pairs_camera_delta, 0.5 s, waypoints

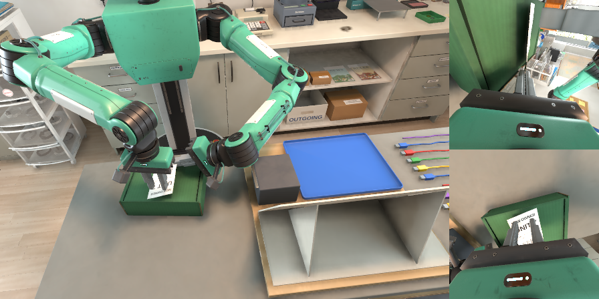R -174 91 690, 5 70 71, -99 -5 11, 25. L -135 36 770, -86 17 49, -45 -70 -55, 0. Base. Camera 659, -5 -70 -71

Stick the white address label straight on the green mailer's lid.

R: position x=+2 y=+12 z=+12 rotation rx=+0.0 ry=+0.0 rz=+0.1 | L: position x=+2 y=+0 z=+0 rotation rx=+0.1 ry=+1.0 rz=+1.1 | base forward=+0 left=+0 turn_left=+0.0
